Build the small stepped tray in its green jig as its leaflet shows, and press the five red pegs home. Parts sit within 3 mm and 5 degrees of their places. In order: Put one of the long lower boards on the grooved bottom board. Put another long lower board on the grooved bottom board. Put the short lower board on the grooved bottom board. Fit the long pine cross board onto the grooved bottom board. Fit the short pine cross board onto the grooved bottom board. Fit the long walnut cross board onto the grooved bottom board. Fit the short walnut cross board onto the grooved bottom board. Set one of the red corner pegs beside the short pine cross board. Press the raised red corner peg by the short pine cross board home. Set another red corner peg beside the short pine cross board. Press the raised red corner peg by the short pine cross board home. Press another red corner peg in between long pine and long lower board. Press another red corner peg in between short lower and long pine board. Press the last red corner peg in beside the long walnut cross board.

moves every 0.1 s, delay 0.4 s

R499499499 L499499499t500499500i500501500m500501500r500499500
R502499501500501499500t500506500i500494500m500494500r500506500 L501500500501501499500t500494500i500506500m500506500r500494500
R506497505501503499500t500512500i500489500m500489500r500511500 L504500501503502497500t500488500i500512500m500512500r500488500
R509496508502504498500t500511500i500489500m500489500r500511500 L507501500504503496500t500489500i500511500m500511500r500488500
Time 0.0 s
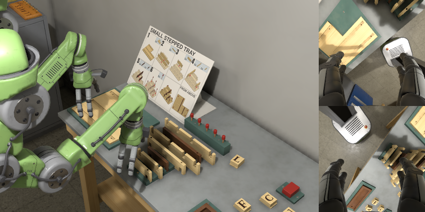C538 R481745503493599511522491597126t518426647i518574647m482574647r482426647e433702443 L438745574510599503494503400126t518574647i518426647m482426647r482574647e381712522

R511496508502504498500t500509499i500490499m500490499r500510499 L508501499504504496500t500491500i500511500m500511500r500489500
R511496508501504497500t500506500i500489500m500489500r500511500 L507502497503505497500t500494500i500511500m500511500r500489500
R511496508501504497500t500505500i500489500m500489500r500511500 L506503494503506497500t500495500i500511500m500511500r500489500
R512495509502505498500t500505500i500488500m500488500r500512500 L506504491503507497500t500495500i500511500m500511500r500489500
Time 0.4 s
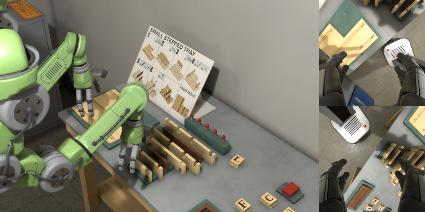C538 R483745504494599512525490596114t518435647i518565647m482565647r482435647e434702444 L439745575512599505493506400114t518565647i518435647m482435647r482565647e381713522

R514494510502506498500t500507500i500489500m500489500r500511500 L505505489503508497500t500493500i500511500m500511500r500489500
R515493511502506497500t500508500i500489500m500489500r500511500 L502506485502509498500t500492500i500511500m500511500r500489500
R515493511502506497500t500508500i500488500m500488500r500512500 L499508480501510500500t500492500i500511500m500511500r500488500
R515494511501507498500t500509500i500488500m500488500r500512500 L495510475499511502500t500491500i500512500m500512500r500488500
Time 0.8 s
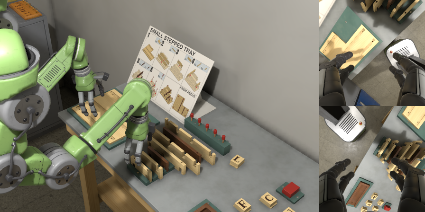C538 R489743509498599514531487594090t518444647i518550647m482550647r482450647e437702447 L443747573518598509484511402090t518555647i518450647m482450647r482550647e378716520

R515493510500507499500t500509500i500488500m500488500r500512500 L492512473499512503500t500491500i500512500m500512500r500488500
R515492510500507499500t500509500i500488500m500488500r500512500 L489514471498513504500t500491500i500512500m500512500r500488500
R515493509500508499500t500511500i500488500m500488500r500512500 L486516469498515505500t500489500i500513500m500513500r500487500
R515493509500508499500t500512500i500489500m500489500r500511500 L481519467497516507500t500488500i500513500m500513500r500487500
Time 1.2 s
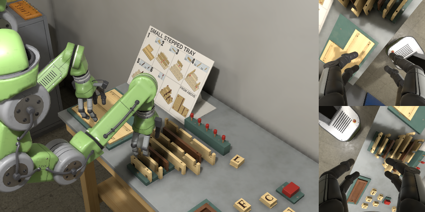C538 R496741514503599516539484591066t518455647i518536647m482536647r482464647e442702452 L443750565519598508471513405066t518545647i518463647m482463647r482536647e373716517

R515492510500508499500t500512500i500494500m500494500r500506500 L475523465497517508500t500487500i500513500m500513500r500488500
R515492509500508499500t500512500i500496500m500496500r500504500 L473527468497517507500t500487500i500506500m500506500r500494500
R514492509500507499500t500504499i500492498m500492498r500508498 L472531472499517504500t500487499i500505499m500505499r500495499
R514493509500507499500t500514495i500478491m500478491r500522491 L471535477500517502500t500496499i500507498m500507498r500493498
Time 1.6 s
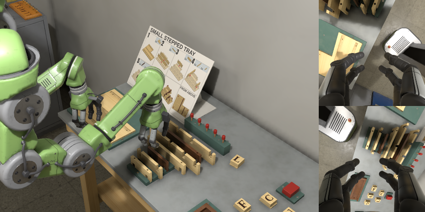C538 R503738518505599515549484586039t518468647i518522647m482522647r482478647e447700457 L437757553512599502451508413038t518532647i518478647m482478647r482521647e365715515

R514493509499508500500t500504500i500501500m500501500r500499500 L470538481500515501500t500487494i500523490m500523490r500478490
R514493509499508500500t500508499i500494498m500494498r500506498 L470539486500513501500t500496500i500501500m500501500r500500501
R514493508500507500500t500497502i500512504m500511504r500489504 L471537489500511501500t500492498i500507497m500507497r500492497
R512494507500506500500 L473535491501510501500t500487494i500515491m500519489r500481489
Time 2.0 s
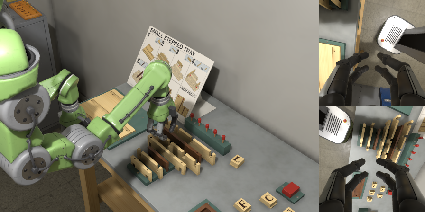C538 R509735522507599514558485580016t518480645i518511644m482511644r482489644e452698462 L426770541505600498431502428015t518517646i518487646m482487646r482513646e352712513

R511494506500506500500 L475534492501509501500t500503501i500494502m500496501r500504501
R510495506499506500500 L477532492501508501500t500504503i500490504m500493503r500507503
R510495506499506500500 L479529493501507500500
R509495506500505500500 L481526494501507500500
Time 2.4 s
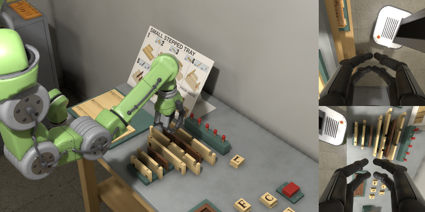C538 R515733526508599512566486574016t518483646i518515646m482515646r482485646e458694467 L414786536502600498420501441000t518509644i518497642m482494644r482505644e342709509

R508495505500504500500 L482524495501506500500r500502500
R507496503500504500500 L485522495501505500500
R506496503500503500500 L486520495500505500500
R505497503500503500500 L488517496500505500500
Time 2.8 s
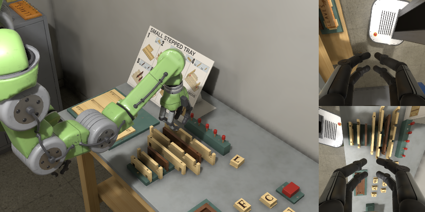C538 R519731528508599510571487569021t518482646i518518646m482518647r482482647e461692470 L407797534501600499414500449009t518513646i518489646m482488646r482512647e339707509

R505497503500503500500 L489515496500504500500
R503498501 L492510497501502500500
R501498500500501500500
hold
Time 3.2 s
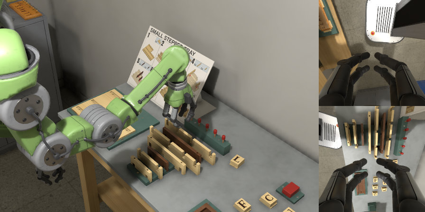C538 R522730530508599509575488565021t518482646i518518646m482518647r482482647e464690473 L400807532501600499410500456010t518513647i518488646m482488647r482513646e338706507

hold
hold
hold
R499499498
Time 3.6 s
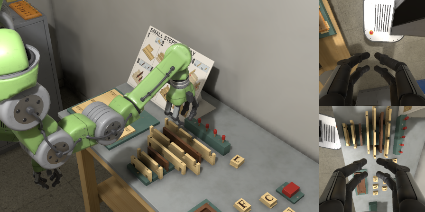C538 R523729531508599508577488563021t518482646i518518646m482518647r482482647e465689474 L398810532500600500409500458010t518513647i518488646m482488647r482513646e337706508

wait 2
R499499499
R499501499 L499501499
R499506499e499504499 L499507499e500507501
R499514499e499512499 L500515499e500515501
R499522499e499520499 L500522499e501521501
R500525499e499523500 L500525499e503522501
R500521499e499521500 L499522499e502520500
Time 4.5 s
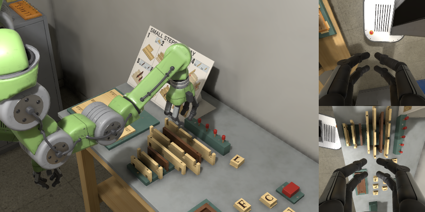C538 R523730531508599508576488563021t518482646i518518646m482518647r482482647e465689474 L398810531500600500409500458010t518513647i518488646m482488647r482513646e337707508

R500519499e499519500 L500519500e501519500
R499517499e499518500 L499517500e500519499
R499519499e499519500 L499518499e500520500
R499518499e500520500 L499519499e500520500
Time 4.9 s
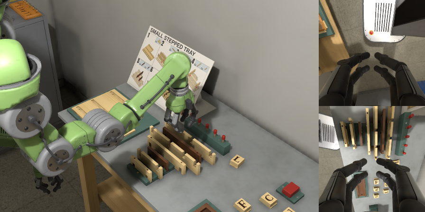C538 R523738531508599508577488563021t518482646i518518646m482518647r482482647e465696474 L398819531500600500409500458010t518513647i518488646m482488647r482513646e338714508

R499519499e500520500 L499520499e500520500
R499517499e500520500 L500518500e500520500
R499519499e499520500 L500519499e500520500
R500518499e500520500 L500519499e500520500
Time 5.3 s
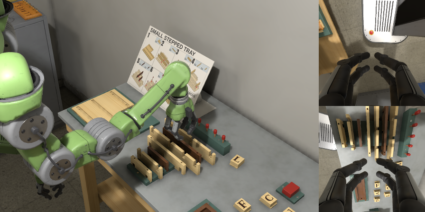C538 R523747531508599508576488563021t518482646i518518646m482518647r482482647e465706474 L398828531500600500409500458010t518513647i518488646m482488647r482513646e338724508

R499517499e500519500 L499517499e499519500
R499511499e500515501 L499511500e498516499
R499505499
hold
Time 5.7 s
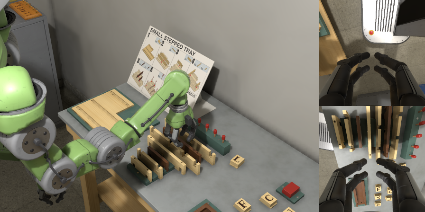C538 R523755531508599508576488563021t518482646i518518646m482518647r482482647e465714474 L398836531500600500409500458010t518513647i518488646m482488647r482513646e338732508

L500500499
hold
hold
B500501500
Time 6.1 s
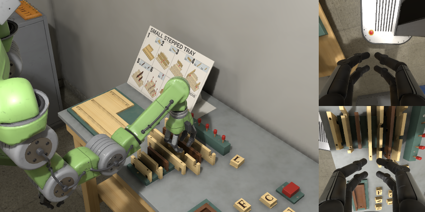C538 R523759531508599508576488563021t518482646i518518646m482518647r482482647e465718474 L398840531500600500409500458010t518513647i518488646m482488647r482513646e337736507

B501507500
B502517500
B504529500
B505539500
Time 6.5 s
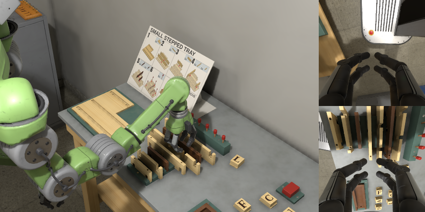C538 R523759531508599508576488563021t518482646i518518646m482518647r482482647e465718474 L398840531500600500409500458010t518513647i518488646m482488647r482513646e337736508

R498500505499500499500 L498501503499500500500 B506548500
B507555500
R499499501 B507560499
B508562499
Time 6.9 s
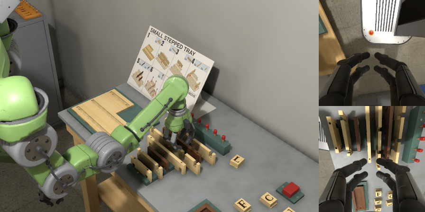C538 R521759537508599509577488563021t518482646i518518646m482518647r482482647e462718484 L396839538500600501409501458010t518513647i518488646m482488647r482513646e334736518

B508562500
B508560500
B507557500
B506552499
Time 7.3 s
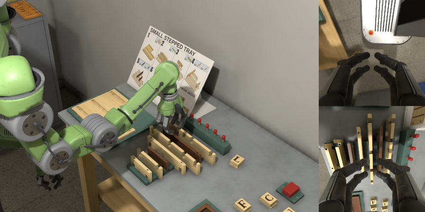C538 R514759561509599508577488563021t518482646i518518646m482518647r482482647e454718507 L389840561500600500409500458010t518513647i518488646m482488647r482513646e327736541

B505544500
B504534500
B503523500
B501512500
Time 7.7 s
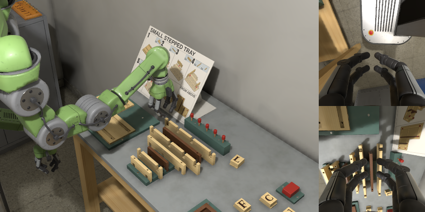C538 R507759585509599508577488563021t518482646i518518646m482518647r482482647e447718530 L381840585500600500409500458010t518513647i518488646m482488647r482513646e320736564

hold
hold
hold
hold
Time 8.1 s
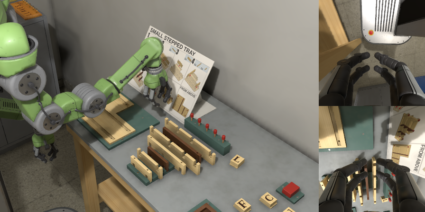C538 R502759597509599508577488563021t518482646i518518646m482518647r482482647e444718540 L377840598500600499409500458010t518513647i518488646m482488647r482513646e316736575

hold
hold
hold
hold
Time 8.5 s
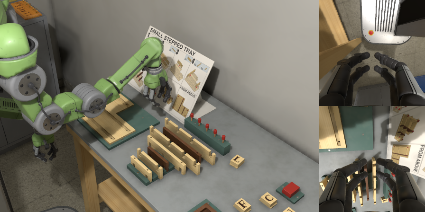C538 R503759596509599508577488563021t518482646i518518646m482518647r482482647e444718540 L377840597500600500409500458010t518513647i518488646m482488647r482513646e316736574

hold
R506502492
R514505486499500501500
R522507480498500502500
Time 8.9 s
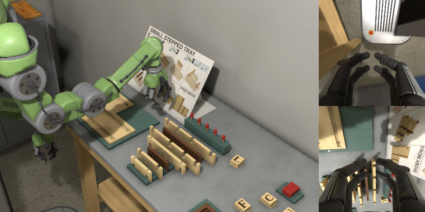C538 R502759597509599508577488563021t518482646i518518646m482518647r482482647e444718540 L377840598500600500409500458010t518513647i518488646m482488647r482513646e316736574

R527509476498500502500
R531511470497500503500
R534512467497500503500
R535514467497500503500
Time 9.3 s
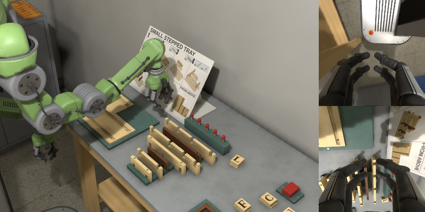C538 R506761593508599507577489563021t518482646i518518646m482518647r482482647e447717539 L377840598500600500409500458010t518513647i518488646m482488647r482513646e316736574

R533516469498500502500
R528519474498500501500
R521522480498500501500
R511522488
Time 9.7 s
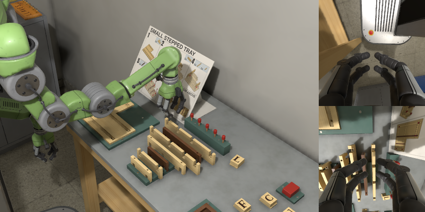C538 R520766581503600503577496564021t518482646i518518646m482518647r482482647e456715536 L377840598500600500409500458010t518513647i518488646m482488647r482513646e316736574

R504519495
R500511499
R499503500
hold
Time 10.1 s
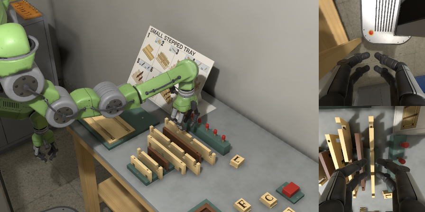C538 R530773572500600500577500564021t518482646i518518646m482518647r482482647e462713534 L377840597500600500409500458010t518513647i518488646m482488647r482513646e316736574

hold
hold
hold
hold
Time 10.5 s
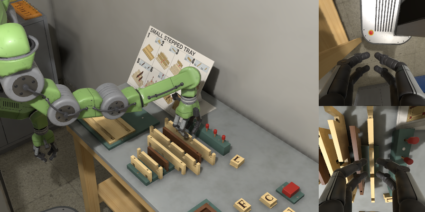C538 R531779571500600500577500564021t518482646i518518646m482518647r482482647e463715534 L377840597500600500409500458010t518513647i518488646m482488647r482513646e316736574

R499499500
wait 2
R499500500
hold
R499502500
R499507500
R499511500
R499511499
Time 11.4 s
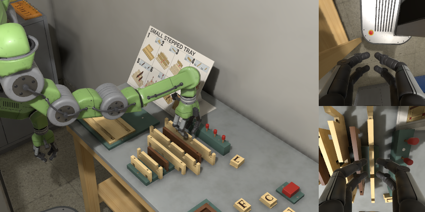C538 R531779571500600500577500564021t518482646i518518646m482518647r482482647e463715534 L377840597500600500409500458010t518513647i518488646m482488647r482513646e316736574

R500508499
hold
hold
hold
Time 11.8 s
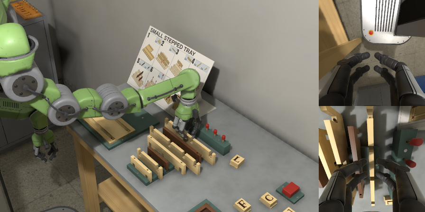C538 R531782571500600500577500564021t518482646i518518646m482518647r482482647e463716534 L377840597500600500409500458010t518513647i518488646m482488647r482513646e316736574

Rt500502500i500498500m500497500r500503500
Rt500504500i500496500m500495500r500505500
Ri500496500m500495500r500505500
Rt500504500i500496500m500495500r500505500
Rt500504500i500495500m500495500r500505500
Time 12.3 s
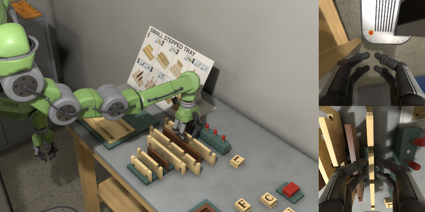C538 R531784571500600500577500564021t518482646i518518646m482518647r482482647e463716534 L377840597500600500409500458010t518513647i518488646m482488647r482513646e316736574

Rt500504500m500498500r500502500
Rt500499500i500495500m500500499r500500499
Rt500505498i500492497m500490496r500510496
Rt500511495i500485493m500481492r500518492
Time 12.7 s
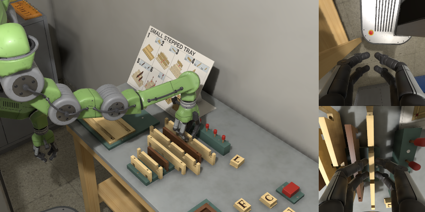C538 R531784571500600500577500564012t518486646i518514646m482513647r482487647e463716534 L377840597500600500409500458010t518513647i518488646m482488647r482513646e316736574

Rt500517492i500479489m500476488r500525488
R499498500
R499488499t500515493
R499476499m500477489
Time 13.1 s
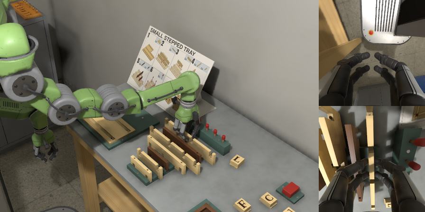C538 R531784571500600500577500564008t518487646i518511647m482512646r482488647e463716534 L377840597500600500409500458010t518513647i518488646m482488647r482513646e316736574

R499464499
R497457500500498501500e501482501 Le499500500
R489457503500490501500e495482501 Le500501500
R479464505500481500500
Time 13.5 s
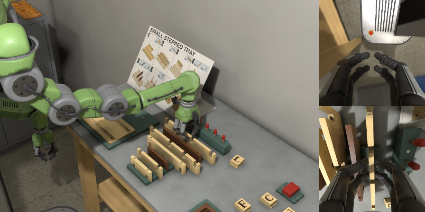C538 R531781571500600500577500564006t518488646i518511646m482511646r482489646e463715534 L377840597500600500409500458010t518513647i518488646m482488647r482513646e316736574

R470479507499473500500
R465492509499468501500
R463499510499466501500
R464500510499465501500
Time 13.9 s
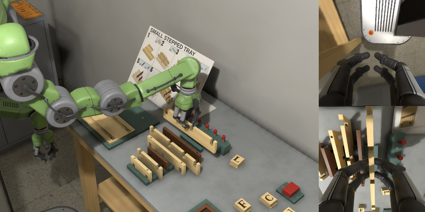C538 R528765572500600501571499570006t518488646i518511646m482511646r482489646e460710534 L377840597500600500409500458010t518513647i518488646m482488647r482513646e316736574

R464500510499465500500
R464500510500465500500
R463500510500465501500
R463499509499466501500e477497496 Le500500499
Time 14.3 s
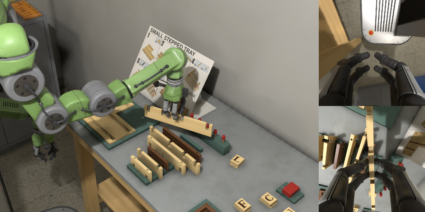C538 R515761576501600501534499594006t518488646i518511646m482511646r482489646e450712533 L377840597500600500409500458010t518513647i518488646m482488647r482513646e316736574

R463499509499466500500e478497496
R464500509500466500500e478498495 Le501500501
R464500510500466501500
R464500509500466501500
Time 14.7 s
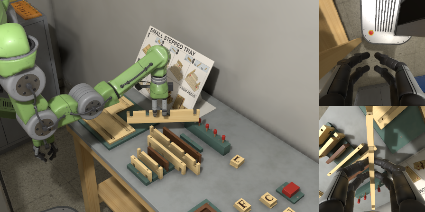C538 R500761580501600501484500599006t518488646i518511646m482511646r482489646e440713532 L377840597500600500409500458010t518513647i518488646m482488647r482513646e316736574

R464499509500466500500
R464500509500466500500e483503496
R465499510500466501500e485508498 Le500501500
R465499509500466501500e486509498
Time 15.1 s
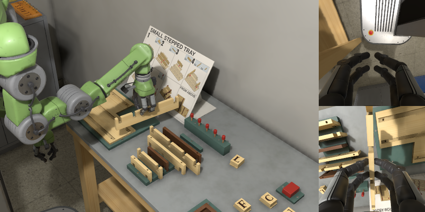C538 R487761583501600501445500583006t518488646i518511646m482511646r482489646e433713530 L377840597500600500409500458010t518513647i518488646m482488647r482513646e316736574

R464500509500466500500e486507498
R464500509500466500500e487507498 Le499500500
R465499510500466500500e488504499
R465499510500466501500e489503499
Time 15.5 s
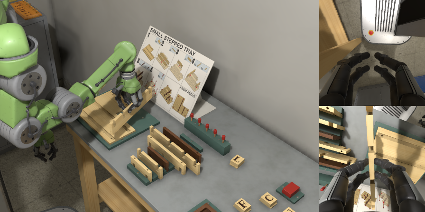C538 R471761588501600501409500542006t518488646i518511646m482511646r482489646e424715528 L377840597500600500409500458010t518513647i518488646m482488647r482513646e316736574

R465500509500466501500e489502499
R465501509500466500500e489503498
R465506509500467500500e490507499 Le500499500
R468514508500469501500
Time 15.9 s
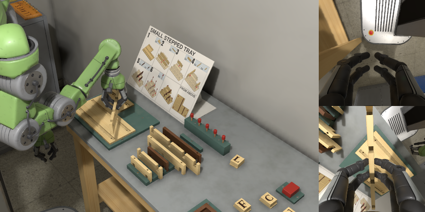C538 R456761592501600501400501494006t518488646i518511646m482511646r482489646e418718527 L377840598500600500409500458010t518513647i518488646m482488647r482513646e316736574

R478526505500479501500
R489536502500490501500
R497535500501497500500
R500526500
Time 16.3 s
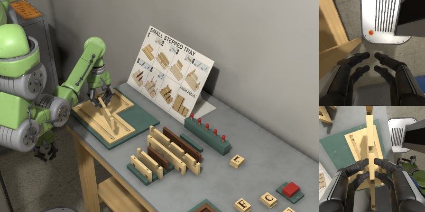C538 R441763596500600501414501448006t518488646i518511646m482511646r482489646e414720526 L377840597500600500409500458010t518513647i518488646m482488647r482513646e316736574

R500514499
hold
R500500499
hold
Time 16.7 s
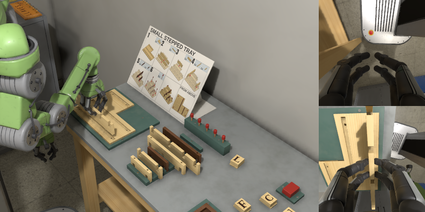C538 R437776597500600501423500436006t518488646i518511646m482511646r482489646e413727525 L377840598500600500409500458010t518513647i518488646m482488647r482513646e316736574

hold
hold
R501500499
hold
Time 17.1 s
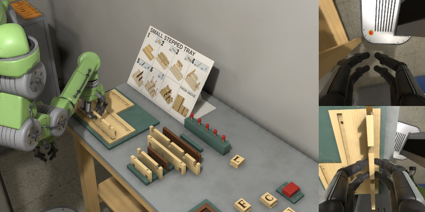C538 R437778597500600501423501436006t518488646i518511646m482511646r482489646e413728525 L377840597500600500409500458010t518513647i518488646m482488647r482513646e316736574

Ri500479489m500478490r500522489
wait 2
R500500500
R500501500499501501500
R499502500
R500504500
R500505500
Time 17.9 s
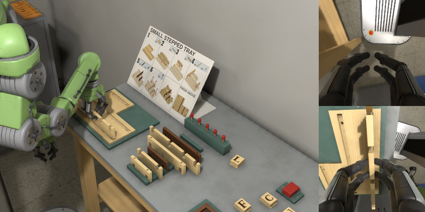C538 R437778597500600501423501436006t518488646i518511646m482511647r482489646e413728525 L377840597500600500409500458010t518513647i518488646m482488647r482513646e316736574

R500505500
R500503500
R500502499
hold
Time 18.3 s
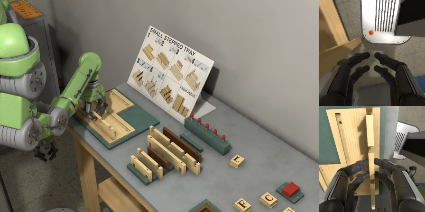C538 R437780598499600500422499437006t518488646i518511646m482511647r482489646e413728525 L377840598500600500409500458010t518513647i518488646m482488647r482513646e316736574

hold
Rt500508497i500489495m500489495r500512495
Rt500501500i500499500m500499500r500501500
Rt500499500i500501500m500501500r500499500
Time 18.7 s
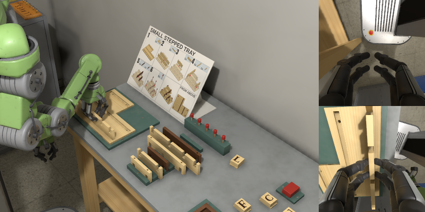C538 R437781598499600501422500437006t518488646i518511646m482511647r482489646e413728525 L377840597500600500409500458010t518513647i518488646m482488647r482513646e316736574

Rt500498500i500501500m500501500r500499500
Rt500498500i500502500m500502500r500498500
Rt500498500i500502500m500502500r500498500
Rt500496500i500505500m500505500r500495500
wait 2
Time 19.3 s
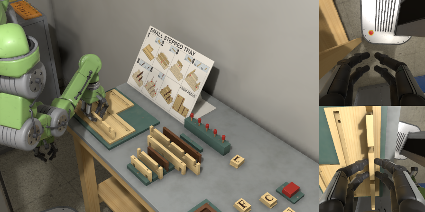C538 R437781598499600500422499437011t518486646i518513646m482513647r482486647e413729525 L377840597500600500409500458010t518513647i518488646m482488647r482513646e316736574

Ri500502500
R500494500
R500484500
R506476496
